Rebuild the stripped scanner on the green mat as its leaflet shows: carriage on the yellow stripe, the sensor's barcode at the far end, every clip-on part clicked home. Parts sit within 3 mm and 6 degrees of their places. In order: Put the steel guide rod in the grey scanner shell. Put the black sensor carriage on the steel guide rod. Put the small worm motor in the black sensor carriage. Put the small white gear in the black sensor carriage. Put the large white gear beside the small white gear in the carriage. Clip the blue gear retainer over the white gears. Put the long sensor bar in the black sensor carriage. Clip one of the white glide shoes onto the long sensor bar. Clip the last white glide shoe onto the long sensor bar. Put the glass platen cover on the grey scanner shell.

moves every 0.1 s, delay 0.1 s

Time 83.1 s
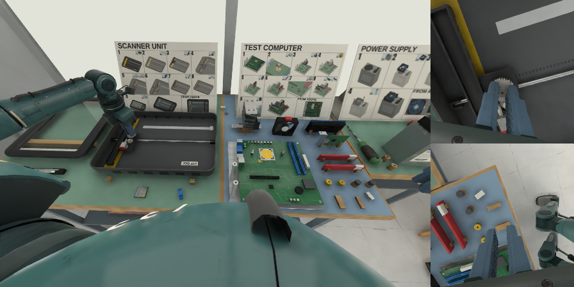C550 R614581289500600500483500401013e638535218 L419617359500600500585500447011e386553292 E514550

L500507500
L500506500
L500504500
hold
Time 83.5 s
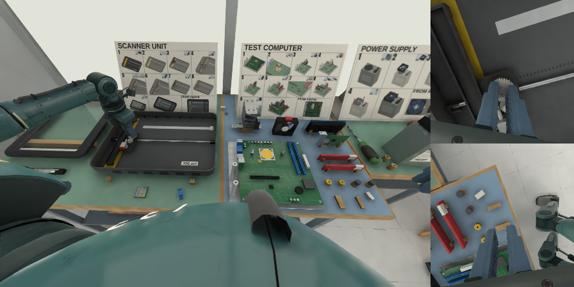C550 R614581289500600500483500401013e638535218 L419619359500600500585500447011e386554292 E514550

hold
hold
L500500501500500500515
L500500501500500500505
hold
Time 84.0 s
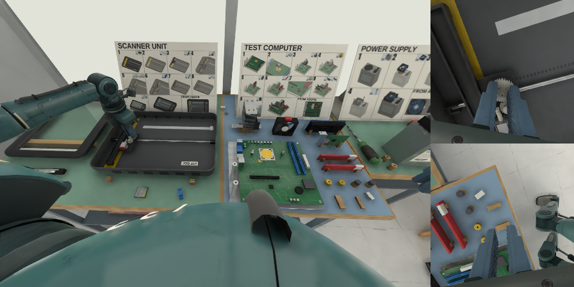C550 R614581289500600500483500401013e638535218 L419619360500600500585500447018e386554292 E514550

hold
hold
hold
L500489500
L502478498500499500500
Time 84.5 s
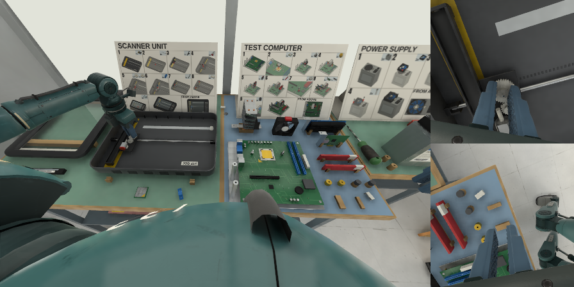C550 R614581289500600500483500401013e638535218 L419619359500600500585500447016e386554292 E514550

L510471489500495500500
L521473478500491500500
L531483468500486500500
L536493462499484500506
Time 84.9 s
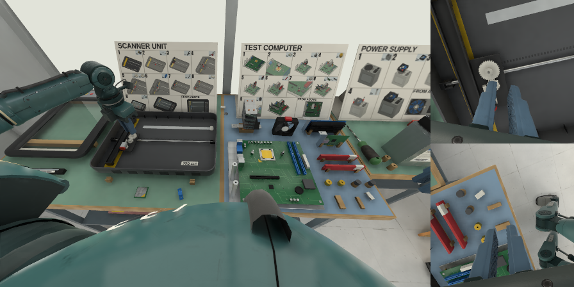C550 R614581289500600500483500401013e638535218 L425608354500600501590501456016e384551291 E514550

L539499459499483500500
L539500459499482500500
L539501459499482500500
L540501458499482500500
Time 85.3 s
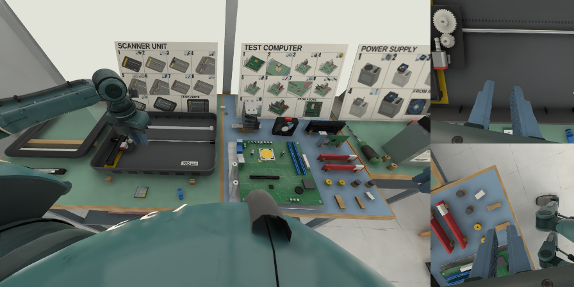C550 R614581289500600500483500401013e638535218 L441607337499600500598501480022e383551289 E514550

L539500459499483500500e507507510
L539500459500483499500
L539500459500482499500
L539501459499482500500
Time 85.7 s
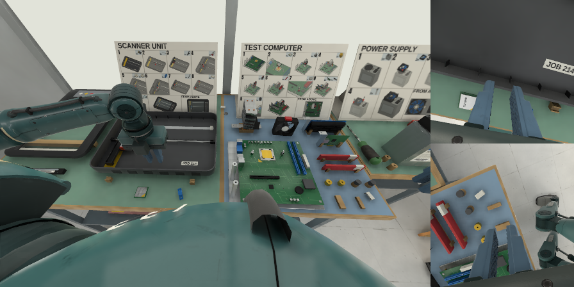C550 R614581289500600500483500401013e638535218 L458607319500600501600500505022e386554293 E514550

L538503461499481500500
L534506464500482500500
L525512473500488500500
L514515486
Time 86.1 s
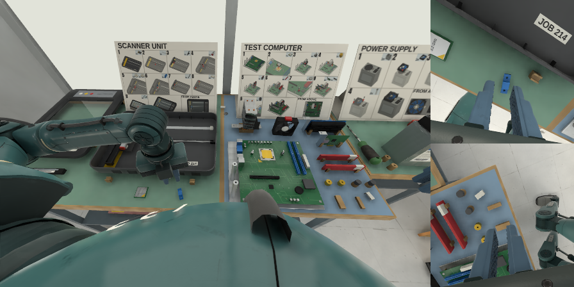C550 R614581289500600500483500401013e638535218 L473608304500600501596500530022e397564301 E514550

L505511494
L501504499
L500501500
hold
